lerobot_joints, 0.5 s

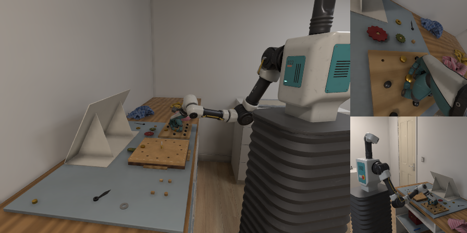R joints 4 25 100 -7 -85 63, 425 -450 20, 0 0 -100, 49 -87 0, 11, tips 17 28 107, 18 63 108, 6 43 74, -10 40 66, -21 39 59. Torso joints 391. Base. Camera 635 620 434, -18 -94 -28, -98 19 0
{"j1.pos": 4.1, "j2.pos": 25.2, "j3.pos": 100.0, "j4.pos": -7.4, "j5.pos": -85.3, "j6.pos": 62.5, "grip.pos": 11, "thumb_x.pos": 17.4, "thumb_y.pos": 27.9, "thumb_z.pos": 107.0, "index_x.pos": 17.7, "index_y.pos": 63.5, "index_z.pos": 108.0, "middle_x.pos": 6.1, "middle_y.pos": 43.5, "middle_z.pos": 74.2, "ring_x.pos": -10.2, "ring_y.pos": 40.4, "ring_z.pos": 65.7, "little_x.pos": -21.3, "little_y.pos": 38.8, "little_z.pos": 59.4, "t1.pos": 390.8, "forward.pos": 0.0, "left.pos": 0.0, "turn_left.pos": 0.0}

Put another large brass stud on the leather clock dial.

{"j1.pos": 4.1, "j2.pos": 25.1, "j3.pos": 100.0, "j4.pos": -7.4, "j5.pos": -85.2, "j6.pos": 62.5, "grip.pos": 0, "thumb_x.pos": 17.2, "thumb_y.pos": 32.8, "thumb_z.pos": 104.2, "index_x.pos": 18.7, "index_y.pos": 56.7, "index_z.pos": 105.3, "middle_x.pos": 6.1, "middle_y.pos": 43.5, "middle_z.pos": 71.2, "ring_x.pos": -10.2, "ring_y.pos": 40.4, "ring_z.pos": 62.7, "little_x.pos": -20.3, "little_y.pos": 38.8, "little_z.pos": 56.4, "t1.pos": 390.7, "forward.pos": 0.0, "left.pos": 0.0, "turn_left.pos": 0.0}
